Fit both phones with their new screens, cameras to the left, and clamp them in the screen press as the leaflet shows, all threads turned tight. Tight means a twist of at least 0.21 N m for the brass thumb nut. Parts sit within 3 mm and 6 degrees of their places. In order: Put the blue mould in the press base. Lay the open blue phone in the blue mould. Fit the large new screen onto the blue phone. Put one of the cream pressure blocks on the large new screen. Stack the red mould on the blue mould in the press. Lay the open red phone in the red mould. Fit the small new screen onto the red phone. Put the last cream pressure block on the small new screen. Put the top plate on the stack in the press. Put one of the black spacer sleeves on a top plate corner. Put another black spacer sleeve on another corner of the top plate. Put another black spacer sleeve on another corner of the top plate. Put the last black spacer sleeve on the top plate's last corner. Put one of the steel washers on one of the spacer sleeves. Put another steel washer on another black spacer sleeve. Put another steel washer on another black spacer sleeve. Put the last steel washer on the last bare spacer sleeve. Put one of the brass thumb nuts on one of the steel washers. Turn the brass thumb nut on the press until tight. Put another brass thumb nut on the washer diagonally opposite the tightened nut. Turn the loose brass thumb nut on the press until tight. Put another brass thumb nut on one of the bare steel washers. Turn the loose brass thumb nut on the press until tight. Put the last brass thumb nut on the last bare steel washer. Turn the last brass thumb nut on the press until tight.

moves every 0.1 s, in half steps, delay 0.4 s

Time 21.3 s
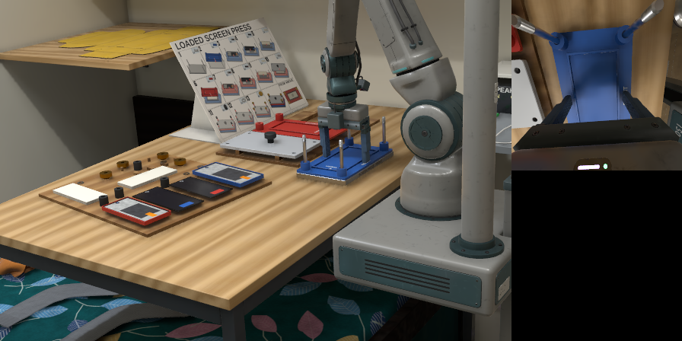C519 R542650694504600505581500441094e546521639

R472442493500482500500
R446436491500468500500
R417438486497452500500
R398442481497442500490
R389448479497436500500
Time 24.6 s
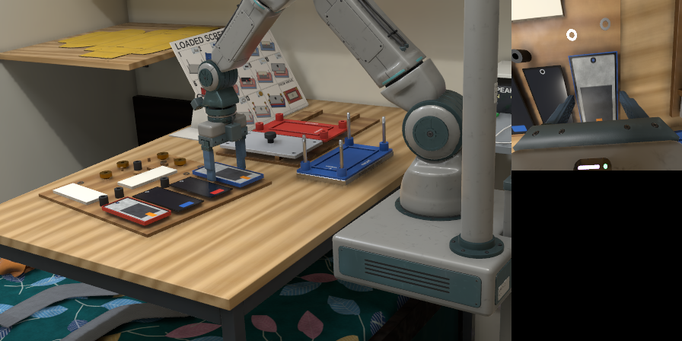C519 R472650681500600500570500571084e523533638

R500500500500500500490
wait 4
R505482509500494500500
R513464523500486500500
R526452551499470502500
R538452575499454502500
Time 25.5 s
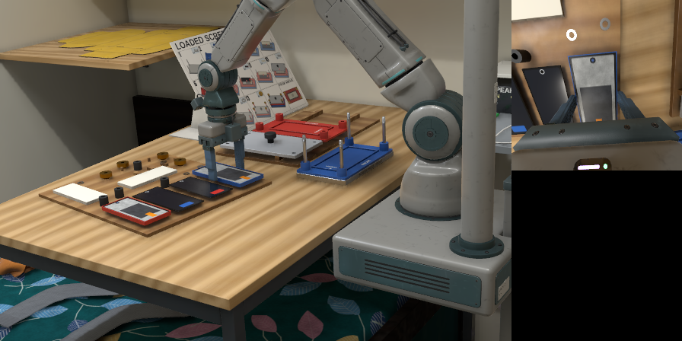C519 R472650681500600500570500571076e523533638

R549456597500442500500
R558458598500434500500
R569462577500432500500
R583462550500432500500
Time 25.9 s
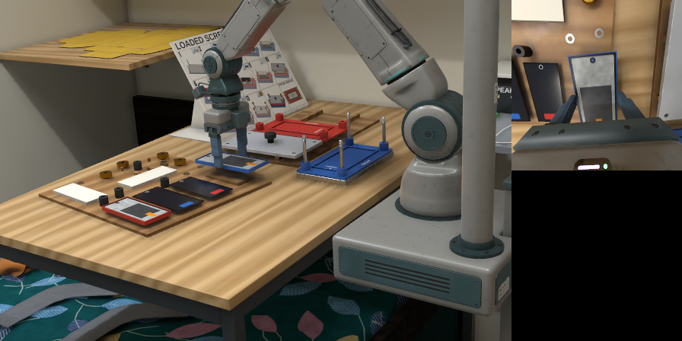C519 R476643688500600500558500581076e527531640

R598462511501434498500
R609462484501434498500
R617462470500432500500
R619464468498432499500
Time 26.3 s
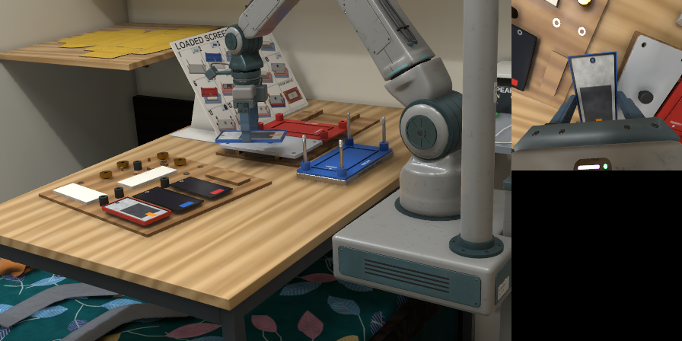C519 R488635706499600500515501599076e537530649

R620472467498432499500
R617486464498432499500
R606510469498440499500
R587538477498450499500
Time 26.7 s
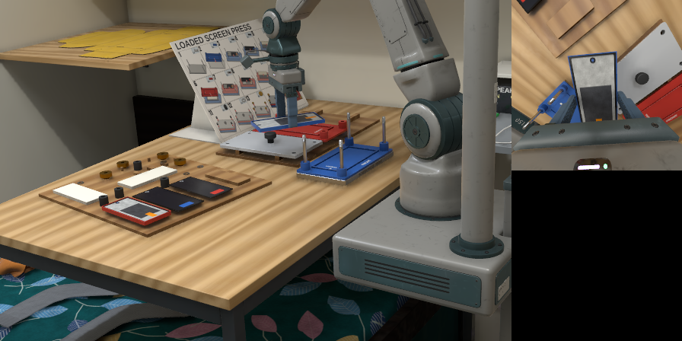C519 R511627703499600500467499594076e553521644

R558568484498466499500
R535584491500480500500
R515572497501490498500
R507548498
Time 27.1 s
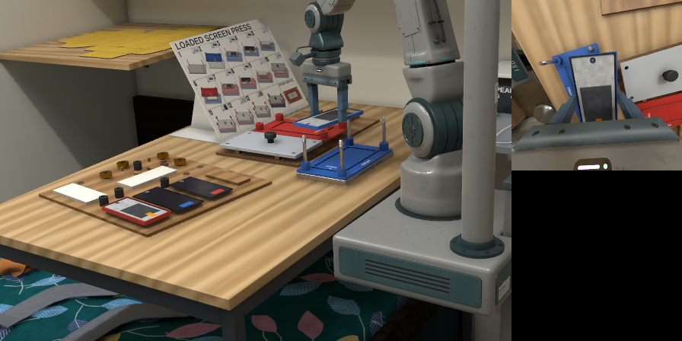C519 R534626696500600500429500570076e566515634

R501522498
hold
hold
R500498500
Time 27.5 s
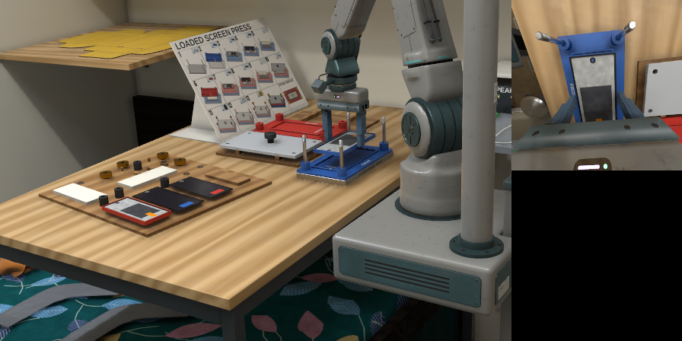C519 R541641694500600500420501560076e566517640

R500500500
R500504500
R501510498
R500516497
R500518497
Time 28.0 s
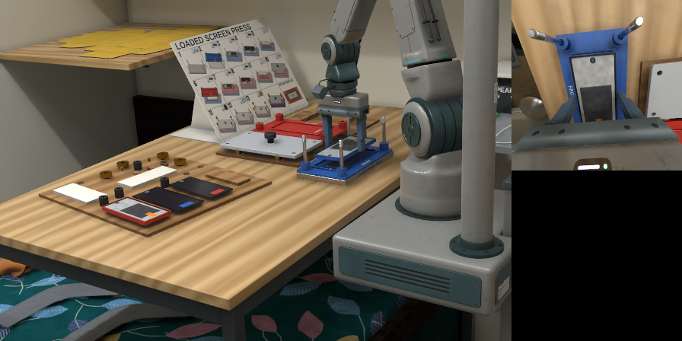C519 R541643694500600500420500560076e565518642

R498518499
R500516500502500501500
R500512500
R500508500
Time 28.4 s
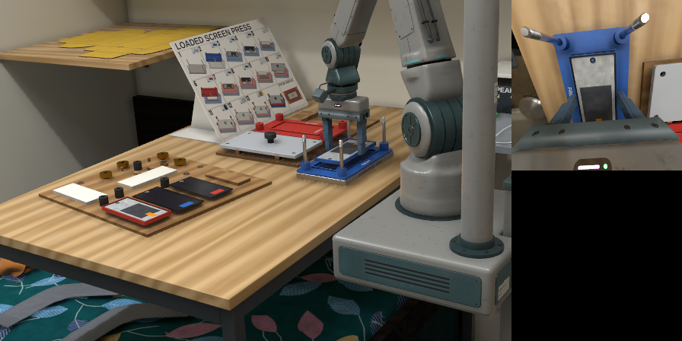C519 R541646694500600500420500560076e564519644

R500504500
hold
hold
R500504500500500500510
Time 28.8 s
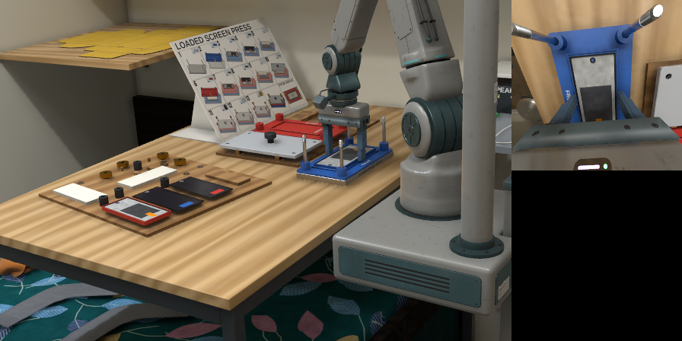C519 R541649694500600501420500560076e563519646

hold
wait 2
R498492499
R492474497500502500500
R474460487500512500500
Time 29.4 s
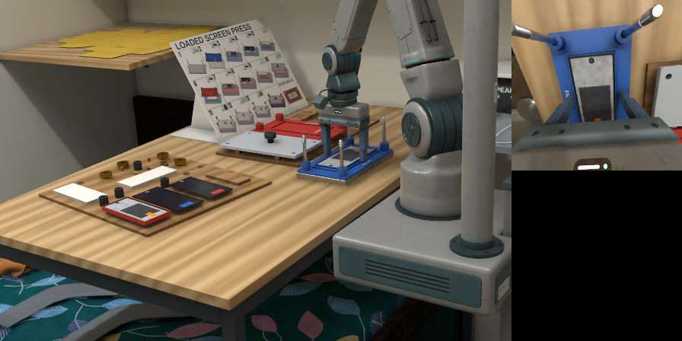C519 R541649694500600500420500560086e563519646

R447460477502526501500
R417472463500540500500
R393486455500552500500
R383494449500556500493
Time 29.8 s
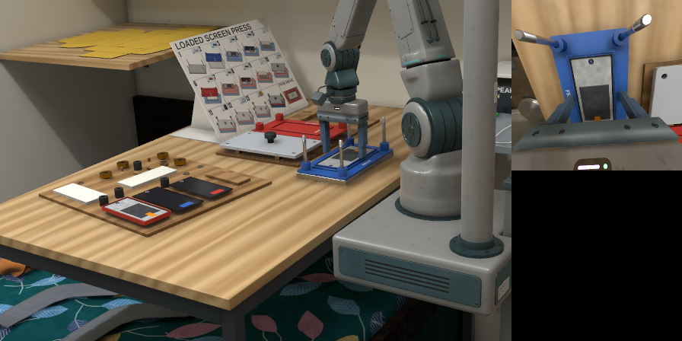C519 R540646693500600500421500561086e564519644

R379498446499558502500
R379498446499560502500e440512483
R379498446500560500500
R379496444500558500500
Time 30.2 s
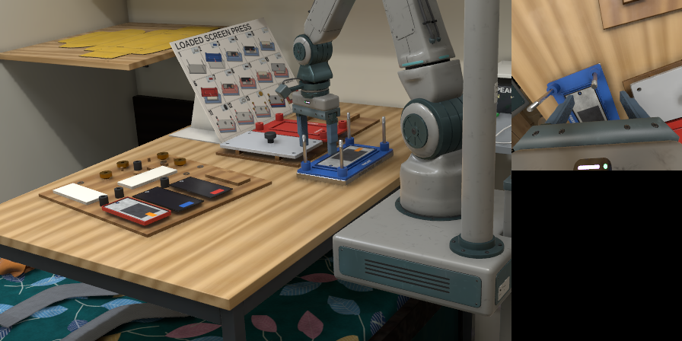C519 R522641685500600501443500582086e559517638

R381496445502558501500
R381496448502560501500
R379498446499560502500
R381498448499558502500
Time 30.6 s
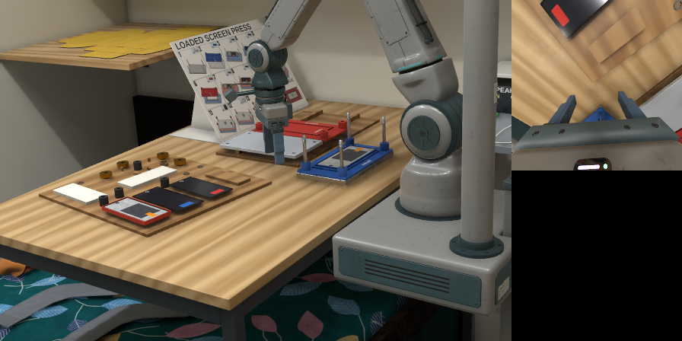C519 R497640674501600500482500598079e547520635

R381496448499558502500
R384496447502558501500
R388498448502556501500
R405498456500546500500
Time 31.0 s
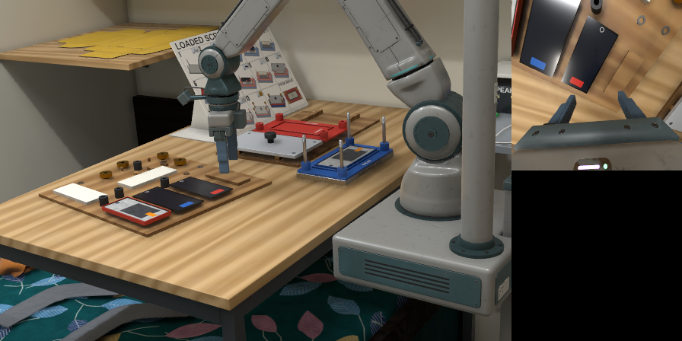C519 R472640663500600500524500597079e533524630

R432498470499532502500
R462498483500520503500
hold
R497500498
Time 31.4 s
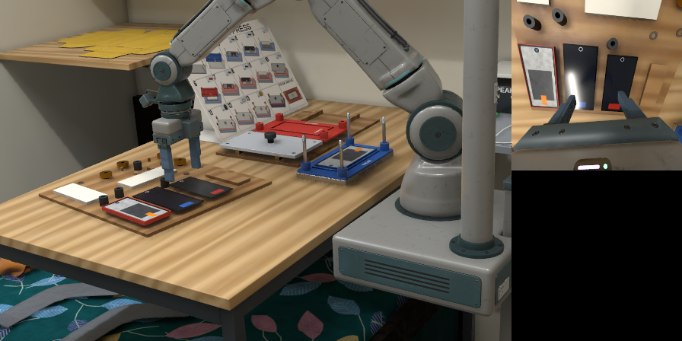C519 R448639652501600500561499580079e519533625

hold
hold
R500520500
R502540501
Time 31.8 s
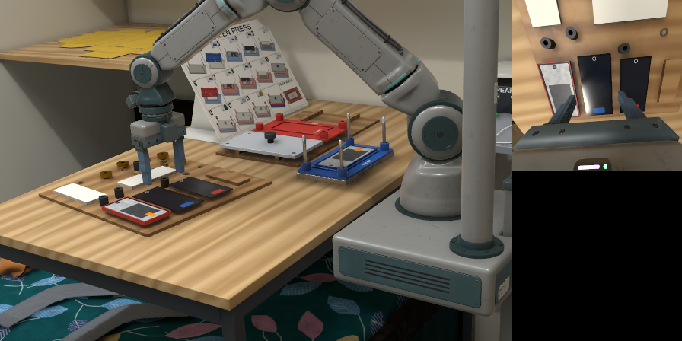C519 R441639649500600500570500571079e513537622

R502554501
R502550501
R500538500
R500524500
hold
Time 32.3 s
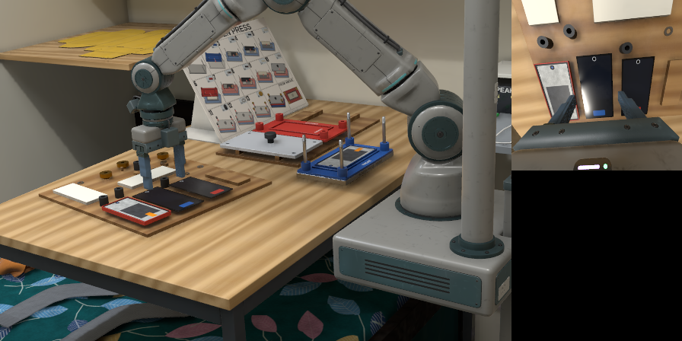C519 R441643649500600500570500572079e512539622

hold
hold
R500500500500500500460
R500500500500500500460
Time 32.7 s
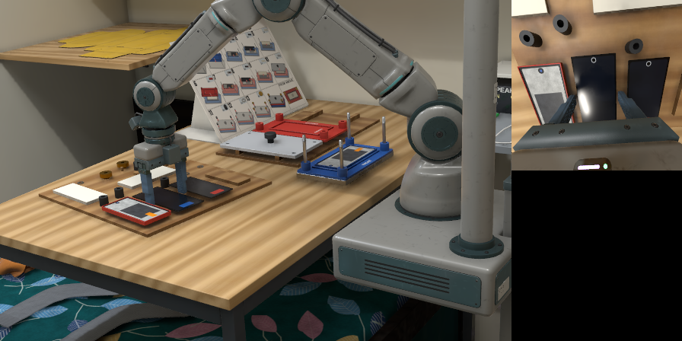C519 R441651649500600500570500572079e509542623

R500500500500500500490
R502500501500500500490
R502500501500500500490
hold
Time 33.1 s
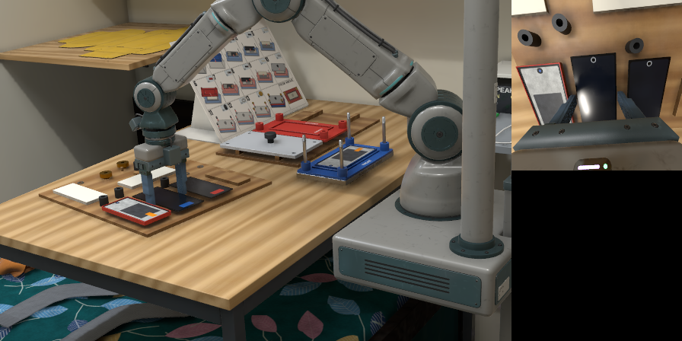C519 R441651649500600500570500572071e508542623

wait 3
R508480503500496500500
R521458509500490500500
R548444523500476500500
R578446536498464499500
R601450546498452499500
R611454549498446499500
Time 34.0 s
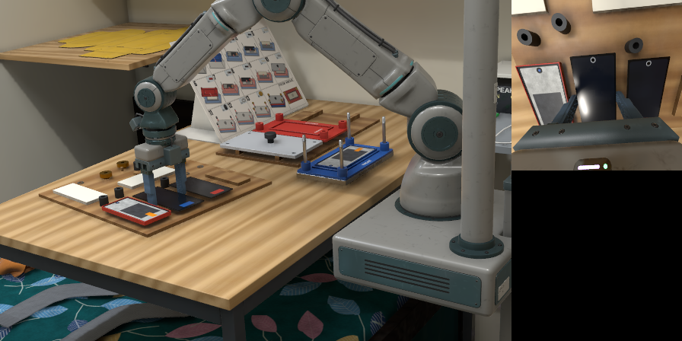C519 R441650649500600500569500572071e509541623

R615458552501444498500
R616458553501444498500
R619458552498444499500
R619458552498444499500
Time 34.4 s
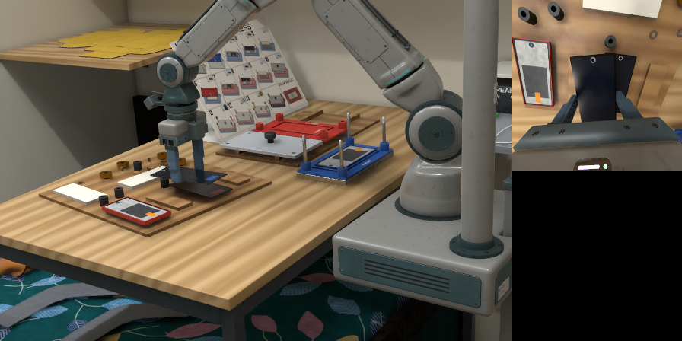C519 R456639656499600500550500587071e523530627

R618466554500442500500
R618476554501440498500
R621488554500440497500
R622496555498440499500
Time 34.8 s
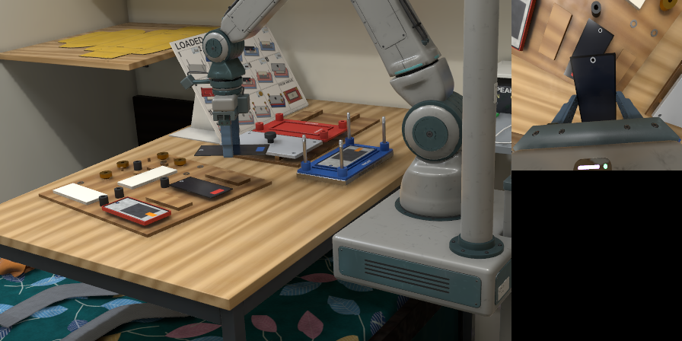C519 R480630667499600500511500599071e542520629

R622498555500440500500
R622500555500442500500
R613512550501444498500
R600528545500450500500
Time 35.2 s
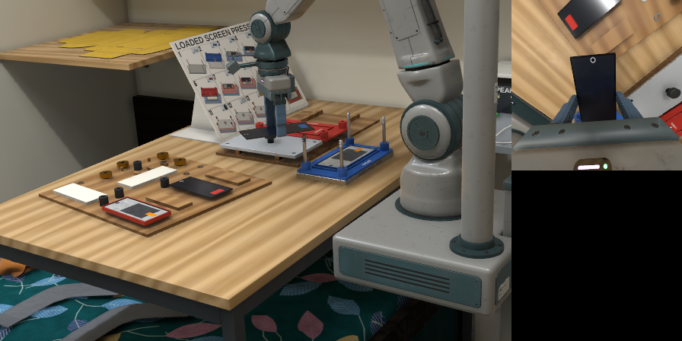C519 R505625678499600500469500595071e557515628

R573556534500464500500
R546578523501476498500
R521574512501488498500
R509552505500494500500
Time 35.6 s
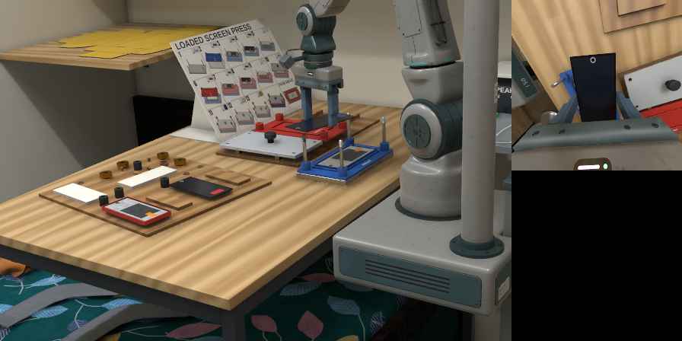C519 R530626689499600499433500574071e565514628

R504526501
hold
R500500500
hold
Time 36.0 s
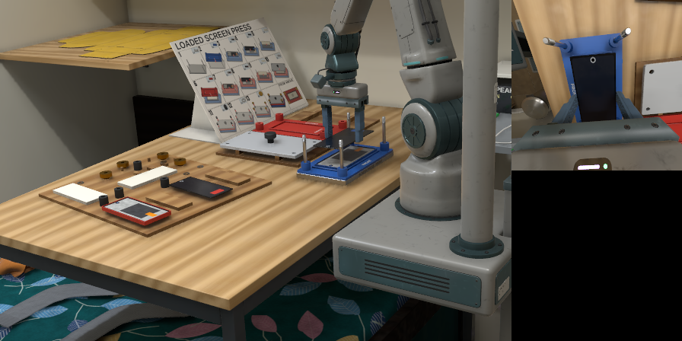C519 R541639694500600499420500560071e563516638

R500500500
R500506500
R498514499501500498500
R498520499
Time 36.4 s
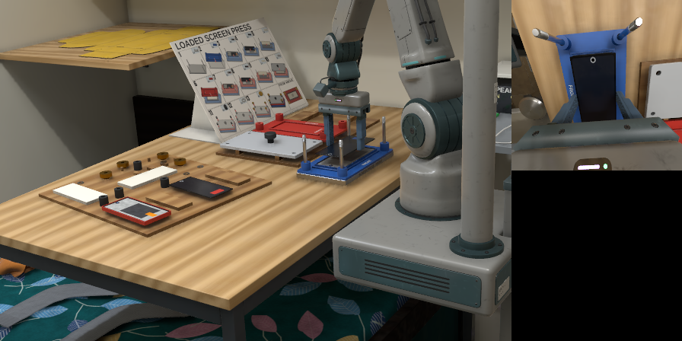C519 R541643694499600499419500559071e562517640

R498522499
R501520498498500499500
R500514500
hold
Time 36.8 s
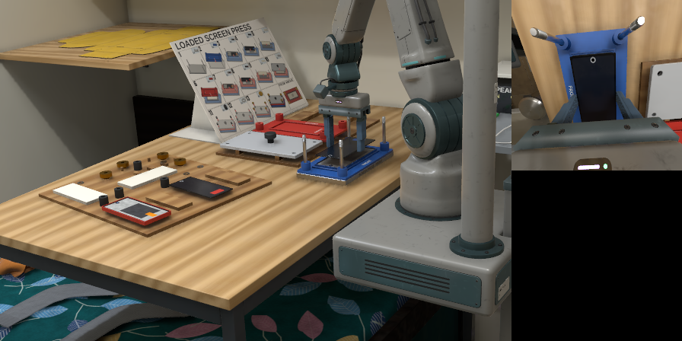C519 R541644694500600499420500559071e562518641

R500504500
hold
hold
R500502500498500499514
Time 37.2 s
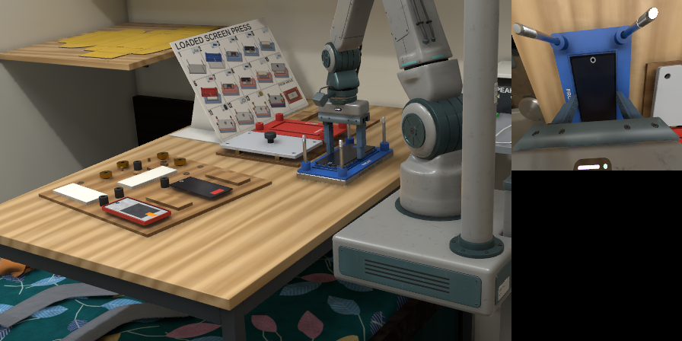C519 R541648694501600499420501559071e560519644

hold
hold
R500500500500500500500
R498488499
R491468498
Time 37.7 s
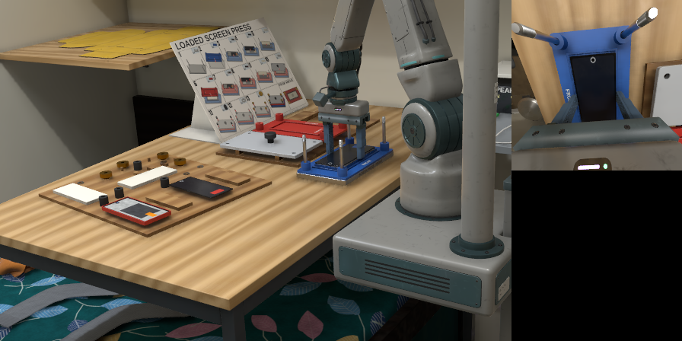C519 R541648694500600499420501559084e560519644

R470446497
R441432497500502500500
R414430496500504500500
R397432493500504500500
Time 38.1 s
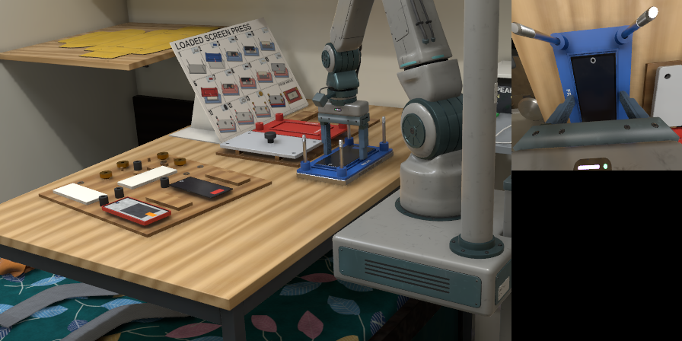C519 R541647694500600499420501559085e561518642

R387444493500504500483
R381458493500504500500e457510500
R375478494500504500500e444518510
R372498491500504500500e434524519
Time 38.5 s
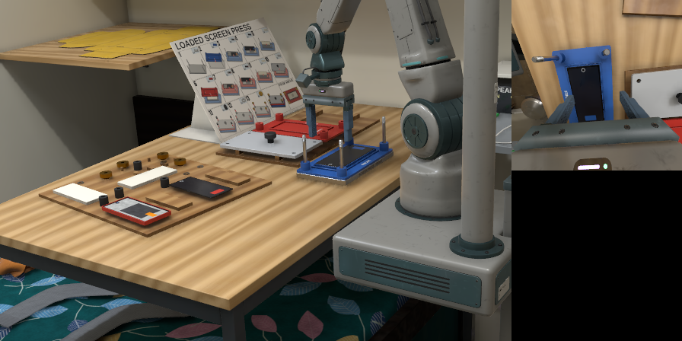C519 R530635693500600499420501560085e561516637

R371514493500504500500
R371522493502504501500
R371526493502504501500
R372526491500504503500
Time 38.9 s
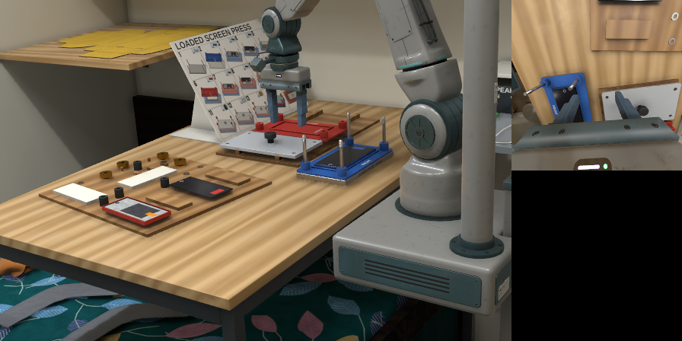C519 R505625692501600499422501563068e552518636

R371526493500504503500
R371524493502504501500
R371524493502504501500
R371526493502504501500
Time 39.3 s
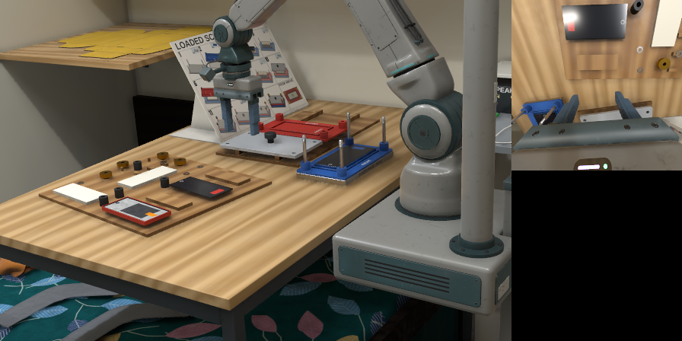C519 R478629690501600500424501565068e536526642

R374526493502504501500
R379524492500504500500
R399520492
R427514496500502503500
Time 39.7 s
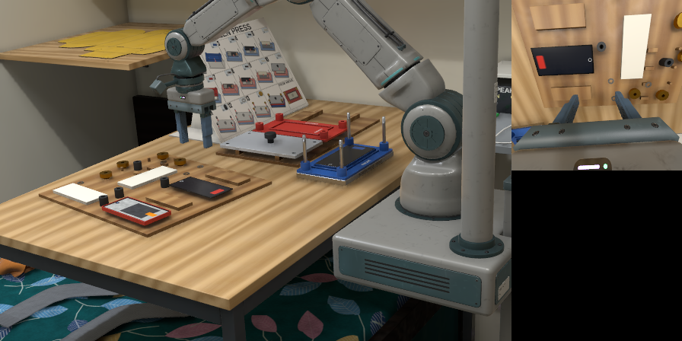C519 R451634689501600500426501567068e519540646

R458508498
R483502499
hold
hold
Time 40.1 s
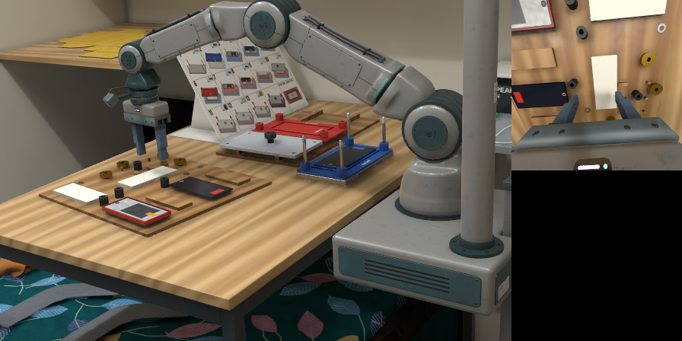C519 R427639687501600499428501569068e503561648

hold
R499522502
R498544499
R498554499
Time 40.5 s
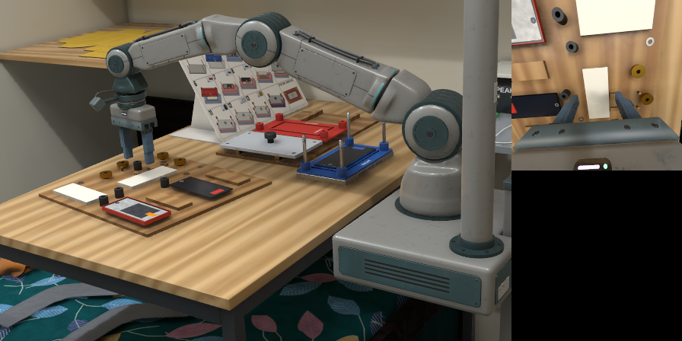C519 R421640687500600500428500570068e499568648

R498546499
R500536500
R500524500
R500510500
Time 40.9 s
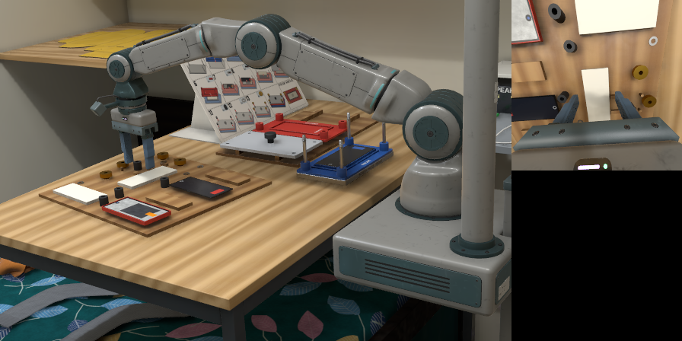C519 R421645687500600500428500570068e499569648

hold
hold
R500500500500500500460
R500500500500500500460
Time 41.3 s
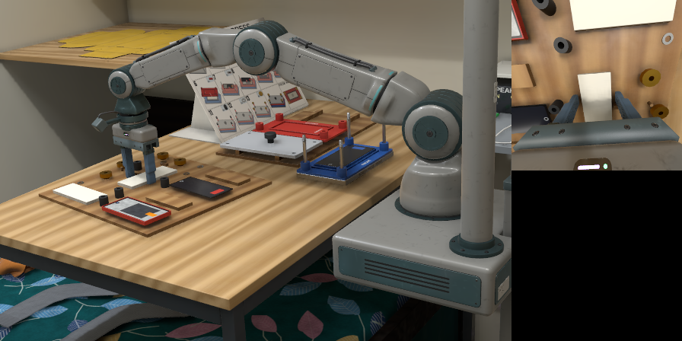C519 R421653687500600500428500570068e498572649

R500500500500500500460
R500500500500500500490
R500500500500500500490
R500500500500500500490
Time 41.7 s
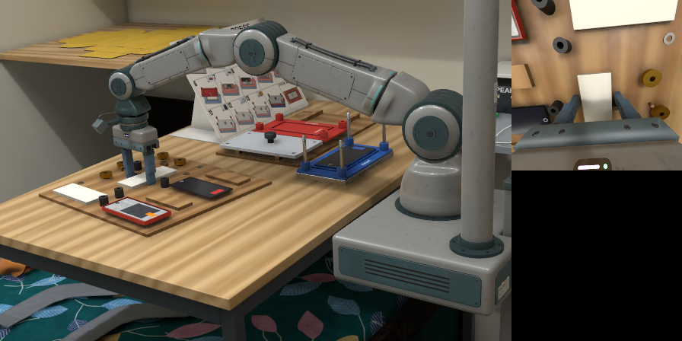C519 R421653686500600500428500570055e498572649

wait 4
R509480502500506500500
R522458502500516500500
R552442505500536500500
R582444508500558500500e548400477
R607450513500574500500
R621458511500584500500
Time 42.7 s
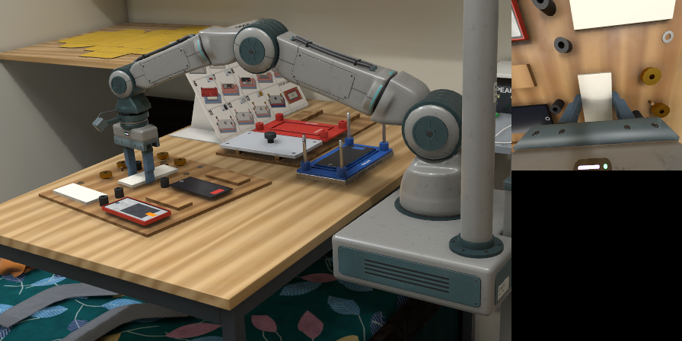C519 R422651687500600500430500572055e498571649

R627464510500588500500
R628464511500588497500
R625464512500588497500
R625464512498588499500
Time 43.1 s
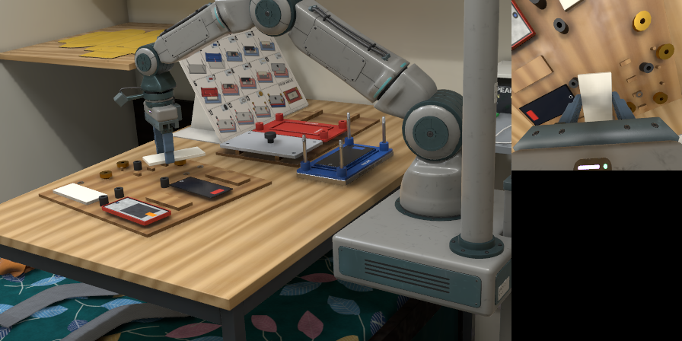C519 R440640688499600500467500595055e507552645

R628464511498588499500
R627464513500590500500
R627468513500590500500
R627474513498590499500
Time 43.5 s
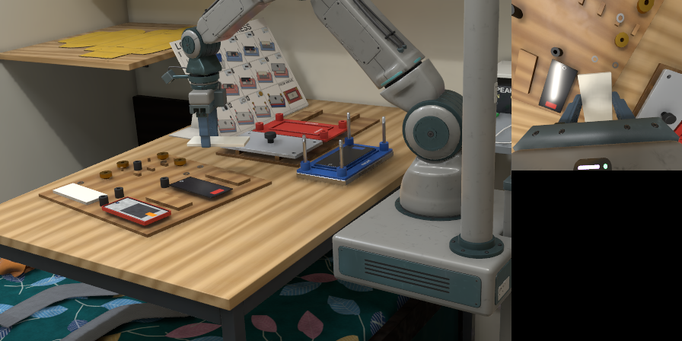C519 R466633691500600500531500595055e522534638

R628484511498590499500e551472477
R630492513500590497500
R631496511500590497500
R630500513498590499500
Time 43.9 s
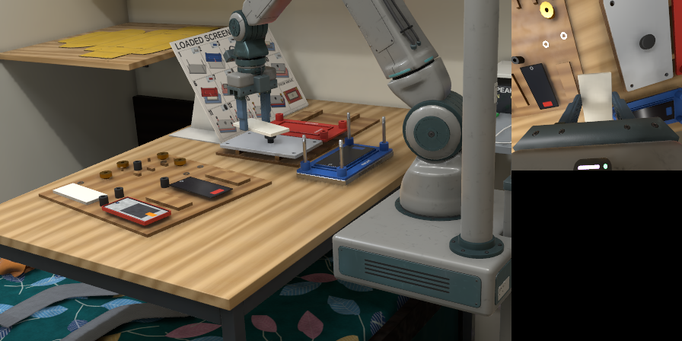C519 R493626693499600500582501557055e536523632

R623512512498586499500
R610528512501576498500
R584556510501560498500
R558576507500542500500
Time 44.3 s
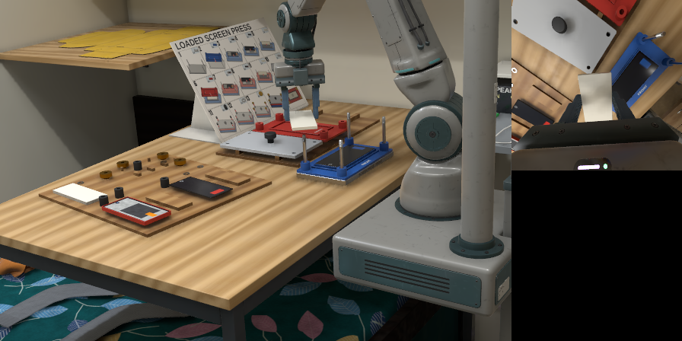C519 R524624696499600500599501487055e550517627

R533570503498524499500
R516548502500510500500
R507524501
R503508500500502500500
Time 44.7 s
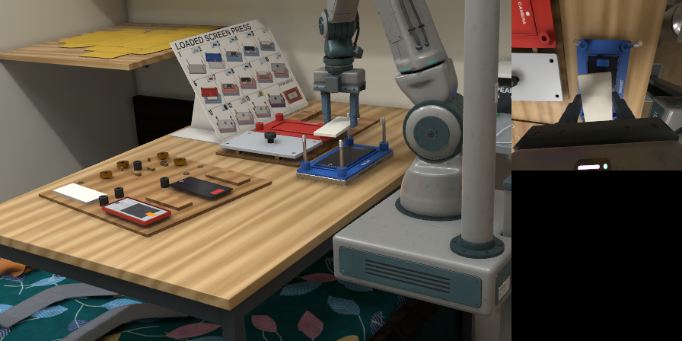C519 R541632697500600500585500447055e552517629

hold
hold
hold
hold
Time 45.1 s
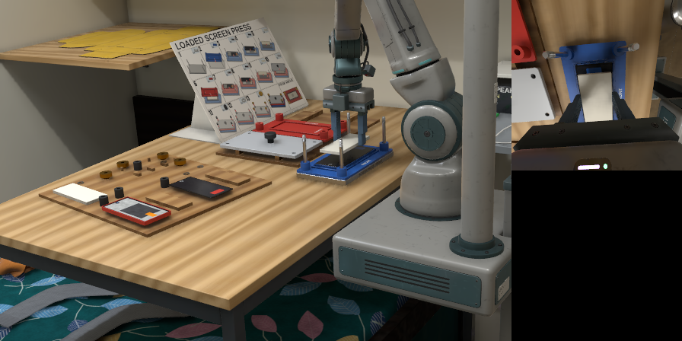C519 R544641698500600500581500441055e546520636

R499506502
R500512503500498500500
R500518503
R502518501
R502518501
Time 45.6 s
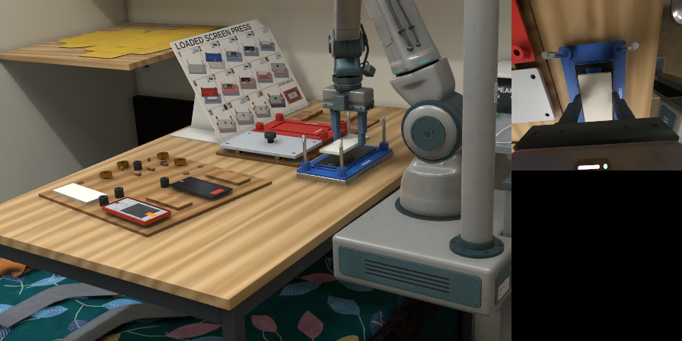C519 R544641698500600500580500440055e546520636

R502516501
R500514500
R500510500
hold
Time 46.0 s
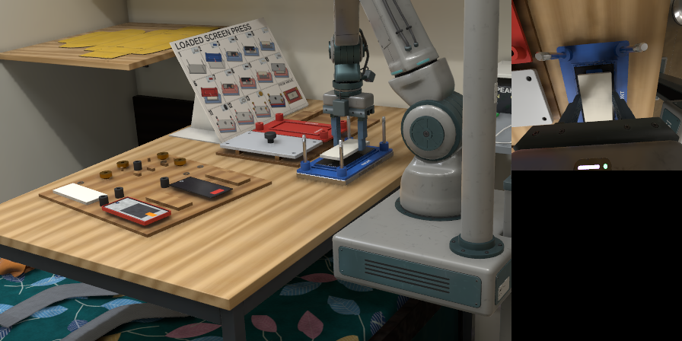C519 R544645698500600499581500441055e545522638

hold
hold
R501500498500500500527
hold
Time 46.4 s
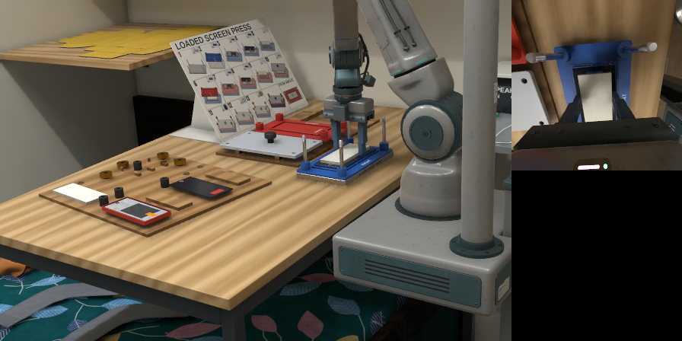C519 R544648698500600500581500441055e543523640

R500500500
hold
R498488503500498500500
R497466508500494500500
R490442525500480500500
